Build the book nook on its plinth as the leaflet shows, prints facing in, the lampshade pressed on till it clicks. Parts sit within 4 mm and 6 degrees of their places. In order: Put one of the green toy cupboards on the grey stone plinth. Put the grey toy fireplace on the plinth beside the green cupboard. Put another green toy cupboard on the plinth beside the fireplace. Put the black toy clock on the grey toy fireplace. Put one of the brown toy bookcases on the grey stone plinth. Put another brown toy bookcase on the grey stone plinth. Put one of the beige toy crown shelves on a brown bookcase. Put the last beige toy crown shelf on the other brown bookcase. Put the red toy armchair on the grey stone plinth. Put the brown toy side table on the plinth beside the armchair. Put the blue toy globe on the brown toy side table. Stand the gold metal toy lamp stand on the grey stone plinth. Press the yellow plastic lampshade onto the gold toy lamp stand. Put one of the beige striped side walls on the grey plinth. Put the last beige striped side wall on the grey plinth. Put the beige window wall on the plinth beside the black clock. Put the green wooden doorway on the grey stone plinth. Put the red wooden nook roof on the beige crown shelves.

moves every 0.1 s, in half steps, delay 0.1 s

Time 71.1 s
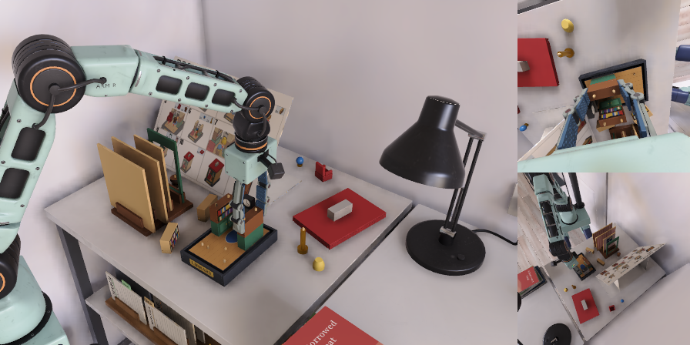C534 R495674465495600504437500422063e426573424

hold
hold
hold
Re494500513
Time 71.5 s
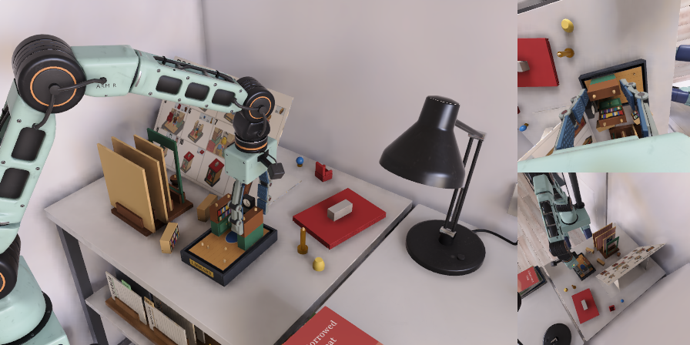C534 R495674465495600504437500422073e426573424

Re490500522
R499500502e488500525
Re489500523
R500490500
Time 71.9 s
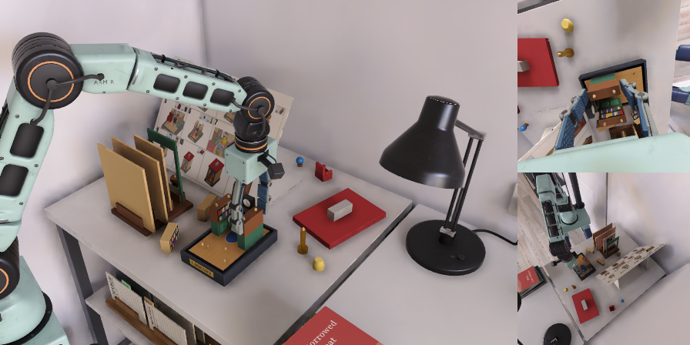C534 R495674465495600504437500422073e424573428

R500472500
R494454495
R479444488500496500500
R466450484501480498500
